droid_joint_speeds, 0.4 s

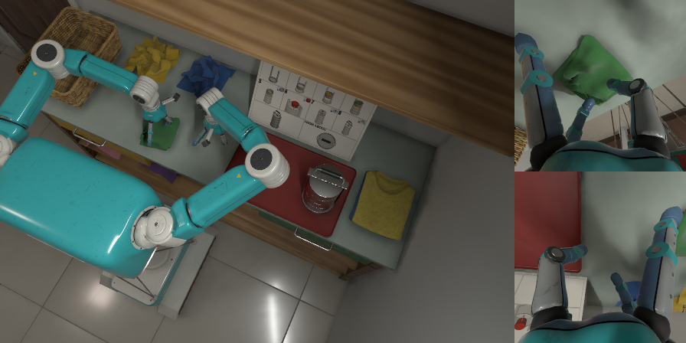R joints 104 65 -97 113 104 -73 15, 429 -225 129, 1 0 -100, 65 76 0, 52, tips 0 -33 123, 92 0 112, 0 33 123, -96 0 109. L joints 96 27 -83 96 -84 80 5, 401 5 84, -1 1 -100, 13 -99 -1, 30, tips 0 22 123, 94 0 111, 0 -22 123, -95 0 110. Torso joints 381. Base. Camera -44 -583 1330, 31 14 -94, 40 -92 0

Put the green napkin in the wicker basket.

[0.00, 0.00, 0.00, 0.00, 0.00, 0.00, 0.00, 0.59, 0.000, 0.000, 0.000, 0.000, 0.000, 0.000, 0.000, 0.000, 0.000, 0.000, 0.000, 0.000, -0.07, -0.28, -0.07, -0.28, -0.10, -0.09, -0.04, 0.76, 0.000, 0.000, 0.000, 0.000, 0.000, 0.000, 0.000, 0.000, 0.000, 0.000, 0.000, 0.000, 0.000, 0.000, 0.000, 0.000]
